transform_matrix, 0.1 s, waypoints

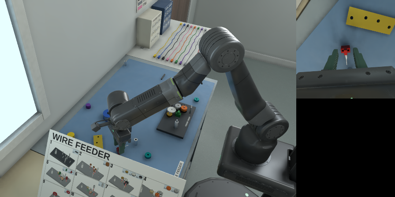R 560 274 894, 0 0 -100, 79 -61 0, 36. Base. Camera 253 843 1688, 26 -72 -64, -92 -39 7
matrix: 0.612 0.791 0.002 0.560 0.791 -0.612 -0.001 0.274 0.000 0.003 -1.000 0.894; gripper: 0.036
base: 0.000 0.000 0.000

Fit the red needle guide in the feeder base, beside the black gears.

matrix: 0.618 0.786 0.003 0.560 0.786 -0.618 -0.001 0.274 0.001 0.003 -1.000 0.876
base: 0.000 0.000 -0.001
